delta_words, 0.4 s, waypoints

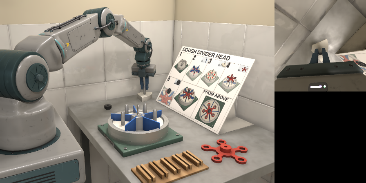R 37 374 1285, 6 97 23, 96 0 -27, 13. Base. Camera 1257, 0 30 96, 100 0 0

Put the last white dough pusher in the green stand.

R left 2 up 28 near 29 cw 3 close 13 B500500500
